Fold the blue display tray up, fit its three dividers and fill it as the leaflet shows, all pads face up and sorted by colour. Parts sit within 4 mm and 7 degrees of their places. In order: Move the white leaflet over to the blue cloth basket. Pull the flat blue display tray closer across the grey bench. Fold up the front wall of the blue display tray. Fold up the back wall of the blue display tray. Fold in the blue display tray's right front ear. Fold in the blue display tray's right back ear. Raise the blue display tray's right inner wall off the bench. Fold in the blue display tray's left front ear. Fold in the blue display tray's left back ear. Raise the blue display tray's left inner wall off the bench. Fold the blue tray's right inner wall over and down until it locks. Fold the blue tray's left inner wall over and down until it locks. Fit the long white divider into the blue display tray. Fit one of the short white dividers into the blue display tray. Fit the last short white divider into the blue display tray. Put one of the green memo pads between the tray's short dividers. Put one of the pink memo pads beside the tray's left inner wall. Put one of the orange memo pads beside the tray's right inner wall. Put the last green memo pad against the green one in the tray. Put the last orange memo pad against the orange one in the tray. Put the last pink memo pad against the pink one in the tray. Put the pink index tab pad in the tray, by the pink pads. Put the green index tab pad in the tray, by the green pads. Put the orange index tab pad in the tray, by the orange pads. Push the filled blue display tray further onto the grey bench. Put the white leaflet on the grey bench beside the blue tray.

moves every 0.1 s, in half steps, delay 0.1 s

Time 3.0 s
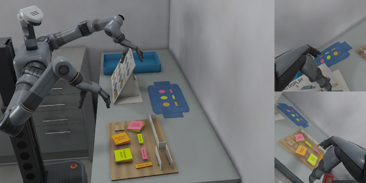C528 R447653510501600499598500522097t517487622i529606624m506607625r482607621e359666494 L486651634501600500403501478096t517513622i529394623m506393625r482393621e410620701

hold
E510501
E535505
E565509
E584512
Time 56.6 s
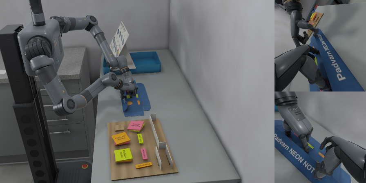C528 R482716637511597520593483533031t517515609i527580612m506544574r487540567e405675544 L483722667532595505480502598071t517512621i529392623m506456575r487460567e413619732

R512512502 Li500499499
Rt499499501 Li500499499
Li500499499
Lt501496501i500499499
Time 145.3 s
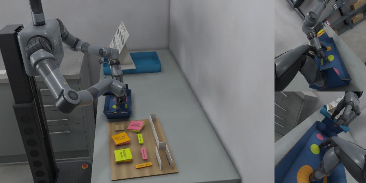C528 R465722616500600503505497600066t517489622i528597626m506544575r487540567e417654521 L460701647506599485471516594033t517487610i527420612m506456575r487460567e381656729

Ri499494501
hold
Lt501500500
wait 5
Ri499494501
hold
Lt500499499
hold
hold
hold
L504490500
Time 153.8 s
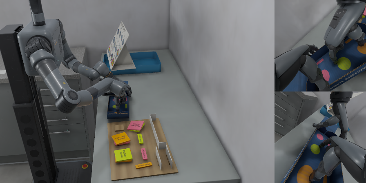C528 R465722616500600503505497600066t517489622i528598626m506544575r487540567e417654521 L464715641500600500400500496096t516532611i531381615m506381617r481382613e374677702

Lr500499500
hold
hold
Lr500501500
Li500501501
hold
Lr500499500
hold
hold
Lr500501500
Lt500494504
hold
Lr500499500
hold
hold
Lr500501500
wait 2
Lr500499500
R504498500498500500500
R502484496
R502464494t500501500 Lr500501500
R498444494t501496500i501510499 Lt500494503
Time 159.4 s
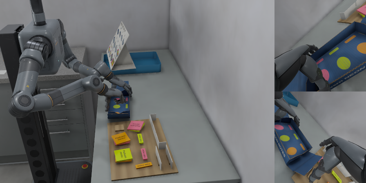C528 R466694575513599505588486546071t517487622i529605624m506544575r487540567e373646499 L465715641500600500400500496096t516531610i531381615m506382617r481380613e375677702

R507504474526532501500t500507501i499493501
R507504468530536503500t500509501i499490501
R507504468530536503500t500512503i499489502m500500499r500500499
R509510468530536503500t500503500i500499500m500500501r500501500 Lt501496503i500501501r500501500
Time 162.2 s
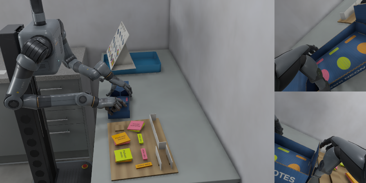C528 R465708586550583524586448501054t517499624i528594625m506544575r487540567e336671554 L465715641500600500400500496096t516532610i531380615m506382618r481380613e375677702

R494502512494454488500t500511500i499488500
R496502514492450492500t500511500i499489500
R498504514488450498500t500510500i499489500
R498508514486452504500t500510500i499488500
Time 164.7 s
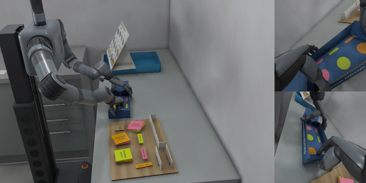C528 R463715592505600509553490584010t516526623i525559624m506544571r487541563e410625500 L465715642499600500400499496096t517531611i530382615m506382618r481383615e375677702

Li500501501
hold
R502504500498498502500t501503499i500496498m500500501 Lt500498501
R502508500490494504500t500508498i499491496m500500499r500500499 Lt500499500i500501500m500501500r500501500
R502512500484490506500t501514497i499486495m500500497r500500497 Lt500501499i500500499m500499499r500499499
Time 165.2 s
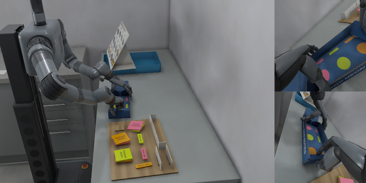C528 R463715592504600507552492585008t516527623i524558624m506544571r487541563e413624501 L465715642499600500400499496096t517531611i531381615m506383618r481383615e375677702

R500512498484488506500 Lt500502498i500498498m500498498r500498499
R500506496488496504500m500500497r500500497 Lr500498499
R502500494498514500500t501509498i499493498m500500497r500500497
R502500490504520498500t501512496i499489495m500500497 Lm500499500
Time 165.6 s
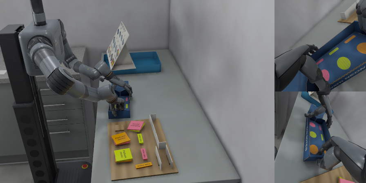C528 R463717591500600498549502587000t516534622i524550622m506544568r487541560e416622502 L465715642499600500400499496096t517533609i531379614m506381616r481381614e375677702

R502500492502512500500t502515495i499486493m500500497r500501498
Rt503518493i498483490m500501498
Rt503512496i499489494m500501498r500501498
Rt503509498i499491497r500501499
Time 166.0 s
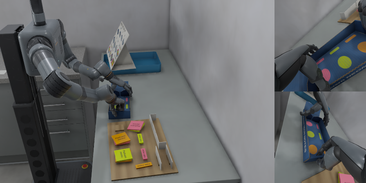C528 R463717590500600499555501583000t514535622i524549621m506545564r487542557e414623502 L465715641499600500400499496096t517534609i531379613m506380616r481381614e375677702

Rr500501499
Rt503511497i499490496
Rt504515495i499487493
Rt504518493i499484491
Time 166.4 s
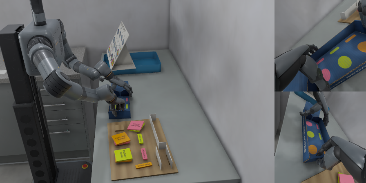C528 R463717590500600499555501583000t514534622i524549622m506545563r486543556e414623502 L465715642499600500400499496096t517534608i531379613m506380616r481381614e375677702

Rt504521492i498481489
Ri499482490 Lt500499501
Rt504513497i499489495
Rt504514496i499488494
Rt505517494i499484492 L498498500500500498500
Rt505523491i498479488 L496498500t500499500
Rt506525489i498477485 L496498498
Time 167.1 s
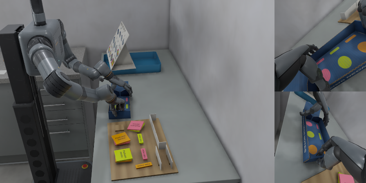C528 R463717590500600499555501583000t514535622i524549622m506545563r486543556e414623502 L465715642500600500400500496096t517533609i531379613m506380616r481381614e374677702

Rt507528487i498475483 L498500498
R500502498
Rt507529487i498474483
R502502498t507524490i498478487 Lt500505497i501495496m500495496r499494495
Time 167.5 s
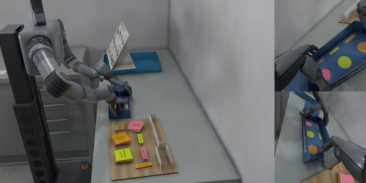C528 R463717590500600499555501583000t513536622i524548622m506545563r486543556e414623502 L464715641500600500400500496096t517532609i531379613m506380616r481381614e374677702

R506504496500496500500t506517494i499484492 Lt500505496i501492493m500490492r499493494
R508506494500494498500t505513497i499488495 Lt500505496i501493494r499492494
R506510494t505509498i499491496 Lt500502498r499494495
R504516494500498500500t504508498i499493497 Lt500501500i500499500
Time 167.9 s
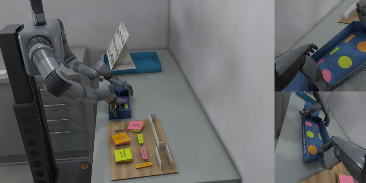C528 R464717590501600500553500585000t514534623i524548623m506545563r486543556e415623502 L464715641500600500400500496096t517537606i532371607m506370609r480372607e374677702

R504520494t504507499i500495498 Lt500499500
R504522494t504506499i500496499
R502522494t504505499i500497499
R502518494m500500501 Lt500501500
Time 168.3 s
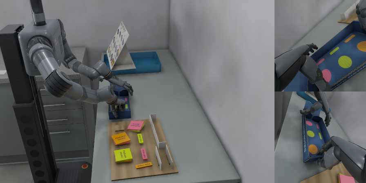C528 R464718590501600500552499585000t514533623i524549623m506545563r486543556e415624502 L464715641500600500400500496096t517535607i532371607m506370609r480370605e374677702

Rt504504499r500500501 Lt500501499
Rt503504499i500498499m500499502 Lt500502499
Rr500499502 Lt500501500
Rm500499503
Lt500499500
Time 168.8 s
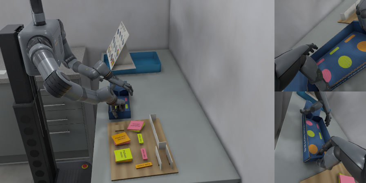C528 R464718590502600500552499585000t514533623i524549623m506544563r487542557e415624502 L464715641500600500400500496096t517536608i532371608m506370609r480370605e374677702

Rr500500502 Lt500500499
Ri500498499m500500503 L504502500
L506502500
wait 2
L502504498t500501499i500499499m500499499r500499499
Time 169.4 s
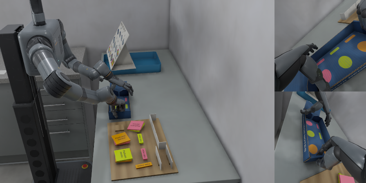C528 R464718590502600500552499585000t514533623i524550623m506544564r487542559e415624502 L464715642500600500400500496096t517536607i532371608m506370609r480370605e374677702

Lt500502499
L502496498
L502482498t500501499
L502462498
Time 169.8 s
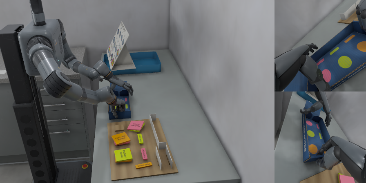C528 R464718590502600500552499585000t514533623i524550623m506544564r487542559e415624502 L464713641500600500400500496096t517537607i532370607m506369608r480369604e374677702

L504446504
L503446520500500498500
L499456538502498494500
L496468554502496492500
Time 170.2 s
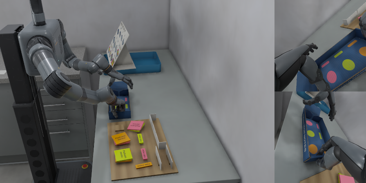C528 R464718590502600500552499585000t514533623i524550623m506544564r487542559e415624502 L464702646503600500400503495096t517537606i532370607m506369608r480369604e374676705

L494478566500496492500
L494484570500498490500e455474549
L494484570502498490500e455470549
L494484570502496490500e453470541
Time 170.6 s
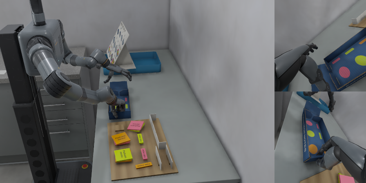C528 R464718590502600500552499585000t514533623i524550623m506544564r487542559e415624502 L462697661510599501401511493096t517537606i532370607m506369608r480369604e364671715

L496486566502496492500e453470533
L499492540502498494500e471480519
hold
hold
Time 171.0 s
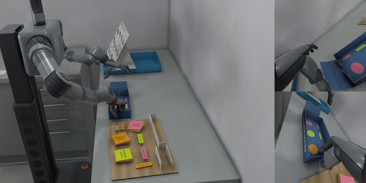C528 R464718590502600500552499585000t514533623i524550623m506544564r487542559e415624502 L461695670515599501402516492096t517537606i532370607m506369608r480369604e357666720

L504502498
hold
Lt500498502i500503503m500507503r500502501
Lt500491508i499510510m500539508r502518507
Lt500484512i498519515m500572491r506564504
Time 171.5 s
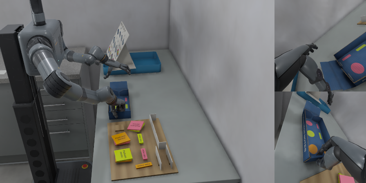C528 R464718590502600500552499585000t514533623i524550623m506544564r487542559e415624502 L461695670515599502402515492096t517536607i532372608m506374610r480371605e357666719

Lt500479513i498520513m500574468r507581478
Li498516508m500547461r505565455
Lt500490505
Lm500504490
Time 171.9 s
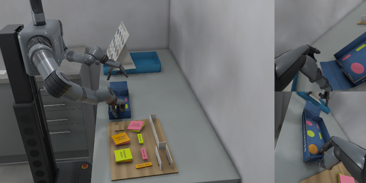C528 R464718590502600500552499585000t514533623i524550623m506544564r487542559e415624502 L461695670515599502402515492074t517515621i529394623m506454580r487457578e357667719

Lr500501494
L504502504496500500500t500498501i500502501
L505502524480498497500t500493502i500504501
L503504544466496493500t500490501
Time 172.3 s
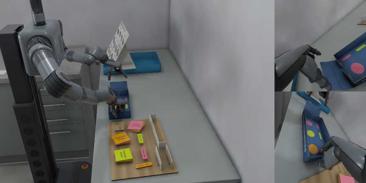C528 R464718590502600500552499585000t514533623i524550623m506544564r487542559e415624502 L461695671516599498402516491068t517512622i529398625m506456575r487459567e354665720

L502506554458494489500t500494501i500504500
L502514552458494489500i500503499
L503536540468496491500i500503499
L505556524480498493500i500503500
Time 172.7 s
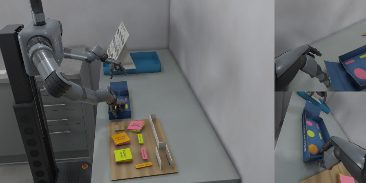C528 R464718590502600500552499585000t514533623i524550623m506544564r487542559e415624502 L461697681523593470403519483057t517504625i528404625m506456575r487459567e341659722

L504566508490498494500t500498499
L504566498t500497501i500506501m500500499
L504552492500500498500t500499500i500501500m500501500
L504534490t500497500i500503500m500500499
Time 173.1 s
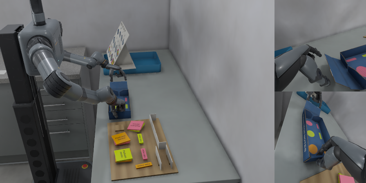C528 R464718590502600500552499585000t514533623i524550623m506544564r487542559e415624502 L461711682526589464404521481053t517502624i528408626m506456575r487459567e339663717

L503518482500498498500t500491500i500507500m500500498r500500497
L503506472502494494500t499501500i500498500m500499500r500501500
L501500462506486488500t499503500m500500501
L499498458508482484500
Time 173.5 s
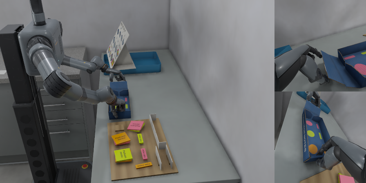C528 R464718590502600500552499585000t514533623i524550623m506544564r487542559e415624502 L462714678531588465406525478049t517499624i527410626m506456574r487460566e336670704

L499494460509488482500t500501499
L501490462512496484500
L501488464512500484500
L501488466512502486500
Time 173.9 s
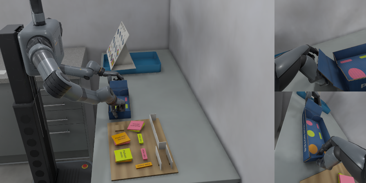C528 R464718590502600500552499585000t514533623i524550623m506544564r487542559e415624502 L461711669545586475412538474053t517501624i528407625m506456575r487460567e330673684

L503490470512504490500
L505490472512506492500
L505492474512508494500
L503494476510508496500
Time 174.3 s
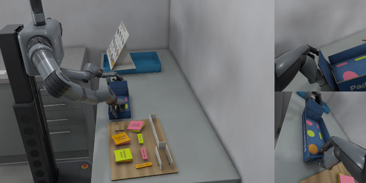C528 R464718590502600500552499585000t514533623i524550623m506544564r487542559e415624502 L461709663551584481414548481053t517501623i528406625m506456575r487460567e329674677

L502496486506504498500
hold
L504502498
hold
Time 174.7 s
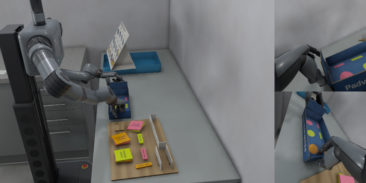C528 R464718590502600500552499585000t514533623i524550623m506544564r487542559e415624502 L461708661552584483415550485053t516501623i528406625m506456575r487460567e328674676

hold
L502502500500500500500
L502500496502510496500t501493501i500504500
L500498490506526490500t500488500i499510499
L500498486508540488500t500488500i499510500
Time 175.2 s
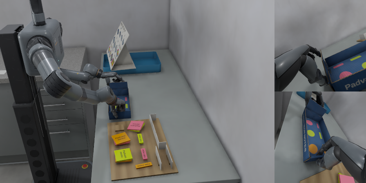C528 R464718590502600500552499585000t514533623i524550623m506544564r487542559e415624502 L461707659553582480416553494046t517496624i527411625m506456575r487460567e329673682

L502502484510548492500t500490500i499511500
L502504486510550498500t500490500i499512500
L502506484512550504500t500491500i499511500
L502508484516548510500t501492500i500505500
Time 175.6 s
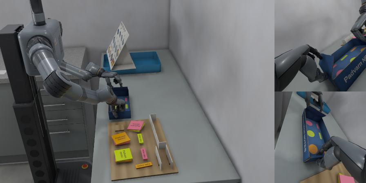C528 R464718590502600500552499585000t514533623i524550623m506544564r487542559e415624502 L460708656546583468422555529028t516485624i526424625m506456575r487460567e341666715

L504508486518544513500t501503500
L504510488521538517500t503490498i499514497m500500499r500499499
L504512488523532519500t504476495i498527492m500500497r500500497
L504512492523526519500t504468491i497532488
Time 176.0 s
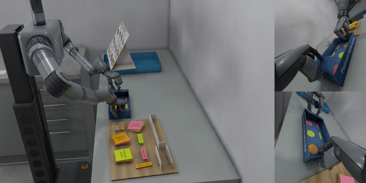C528 R464718590502600500552499585000t514533623i524550623m506544564r487542559e415624502 L460710654527592471429539558015t515478623i525438623m506456574r487460566e367647737

L504510494521518519500t504478495i499516494m500500497r500500497e607418529
L504510492519514517500t504485497i500504500m500500497r500500497e594430513
L504512492518514515500t503493499i500496504m500500497r500500497
L504518494516514514500t503499500i501492505m500500497r500500497
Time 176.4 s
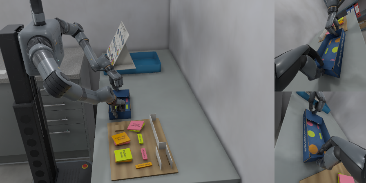C528 R464718589502600500552499585000t514533623i524550623m506544564r487542559e415624502 L460711654513598483433521571001t515470622i524450619m506456570r487460562e388630741

L506520496516512512500t503501500i501491504m500500497
L504518496512508510500t502503501m500500497r500499498
Lt501503501i500497501
Lt500503501i500498501m500500501r500499500
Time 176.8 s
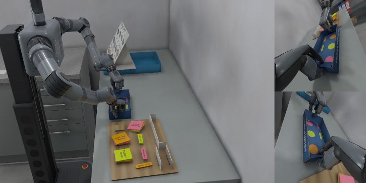C528 R464718589502600500552499585000t514533623i524550623m506544564r487542559e415624502 L460714654506599491437511577008t516473623i525440623m506456566r487459559e397625740

Lt500503501i500497501m500500502r500500502
Lm500500503r500500503
L504504498502502502500t500495501i500497501m500500508r500501507
L504510498510506506500m500500507
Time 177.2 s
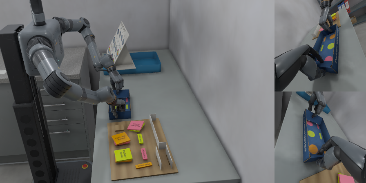C528 R464718589502600500552499585000t514533623i524550623m506544564r487542559e415624502 L460714654506599491437510577011t516475624i525437624m506456570r487459563e397624739

L504516500514510508500t500493500
L504514502514512508500t501496499i500503499
L502510504512506506500t501493498i499508498m500500499r500500499
L504504508504490502500t501494498i499509498m500500498r500500498
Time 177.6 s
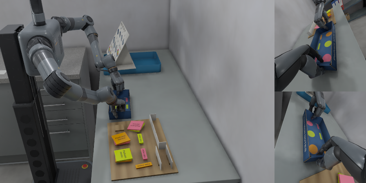C528 R464718589502600500552499585000t514533623i524550623m506544564r487542559e415624502 L460716655501600501442499581005t517468623i525437624m506456575r487460566e405620736

L504502510498480500500t500494499i499509498m500500497
L502500508498486500500t500494498m500500497r500499498
Li499510497r500499498
Lt501493498i499512496m500500498
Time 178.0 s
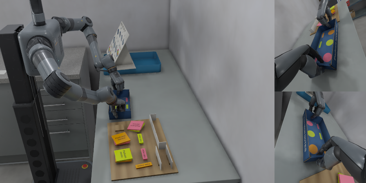C528 R464718590502600500552499585000t514533623i524550623m506544564r487542559e415624502 L460716655501600500434500576001t516465622i525438625m506456571r487459564e402622738

Lt502493498i499513495r500500498
L504502504t502492498i499514495m500500498
Lt502491498i499514495
Lt502489497i499515494r500500499
Li499516494m500500499
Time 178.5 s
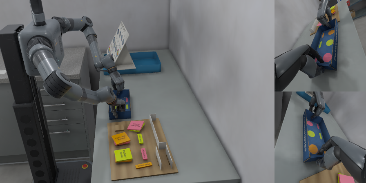C528 R464718590502600500552499585000t514533623i524550623m506544564r487542559e415624502 L460716655501600500435500576000t516464623i525439624m506456569r487459561e402623738

Lt503488496i499517493
Lt503487496i499518493
Lt503486495i499519492m500500499r500499499
Lt503485495i498520492
hold
Lt503483494i498521491m500500499r500500499
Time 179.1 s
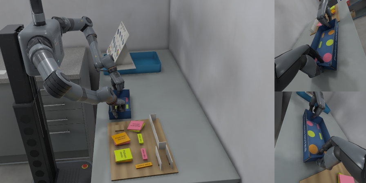C528 R464718590502600500552499585000t514533623i524550623m506544564r487542559e415624502 L460716655501600500434500576000t515464623i525440624m506456567r487458560e402623738

Lt504482493i498522490
Li498523489r500500499
Lt504481492i498524488m500500499
hold
Lt505479492i498525488r500500499
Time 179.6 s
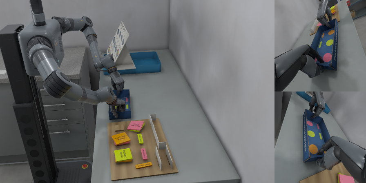C528 R464718590502600500552499585000t514533623i524550623m506544564r487542559e415624502 L460716655501600500434501576000t515463622i525440624m506456566r487458559e402623738

Lt505478491i498526487m500499499
hold
Lt505476490i498528486r500499499
L502500502500500500500t505475489i498527486m500500499
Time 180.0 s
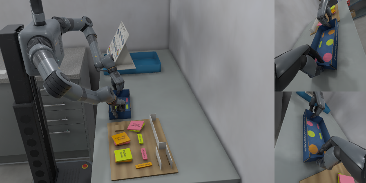C528 R464718590502600500552499585000t514533623i524550623m506544564r487542559e415624502 L460717656501600500434500575000t515460621i524446622m506455565r487458558e402623738

L502500500i498522488r500499499
Lt506475488i498524486m500500498r500500499
hold
Lt506482493i499518491r500500499
Lt506485495i499516493
L506502500t505486495i499515493m500500499
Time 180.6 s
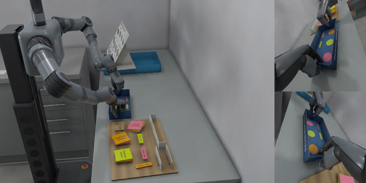C528 R464718590502600500552499585000t514533623i524550623m506544564r487542559e415624502 L460716656501600500434501575000t515460622i524446623m506455563r486457557e401623738

L512504500500504500500t504493498i499508497m500499498r500499498
L516504498500506500500t503499500i500502499r500499499
L512508498m500500501
L506512498t503497499r500501501
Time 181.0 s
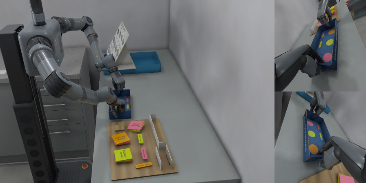C528 R464718590502600500552499585000t514533623i524550623m506544564r487542559e415624502 L462717656501600500436501577000t516463623i524446623m506454562r486456555e403622737

L504514500i500501500
L504516500
L502516500
L502518500t502495499m500500502r500500501
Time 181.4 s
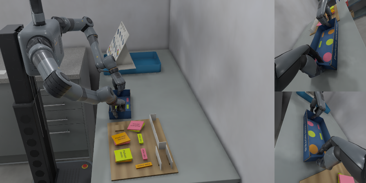C528 R464718590502600500552499585000t515533623i524550623m506545564r487542559e415624502 L462718656502600500437501577000t516465623i524446623m506455562r486457556e403623737

Li500500501
Lt501495499r500500501
Lm500501503r500500501
Li500500499
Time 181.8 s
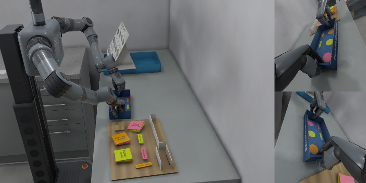C528 R464718590502600500552499585000t515533623i524550623m506545564r487542559e415624502 L462718655502600500437502577000t515465623i524446624m506455562r486457557e403623737

Lr500501501
Lm500500503r500501501
Rt502503500i500498499 Lm500500502
R500514496t501501500i500499500m500500501 L502514502t502498500i500498501m500501503r500500502
R500510496t500499500i500501500 L502512502t502503500i501494501m500500507r500501505
